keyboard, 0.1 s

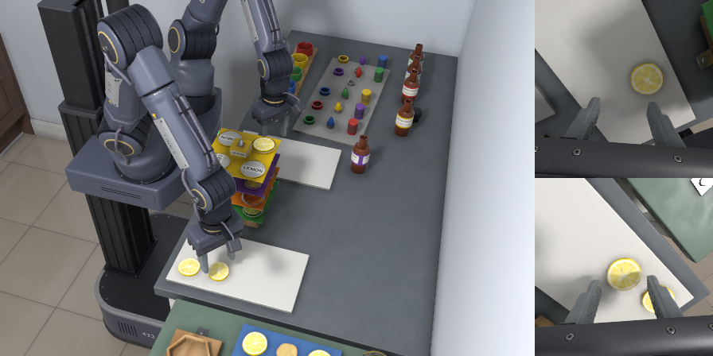R -92 975 739, 0 100 0, -83 0 -56, 56. L 31 953 1137, 0 100 0, -79 0 -61, 57. Camera 1876, 1 70 72, 100 -2 0

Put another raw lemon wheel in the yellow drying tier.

R> f4
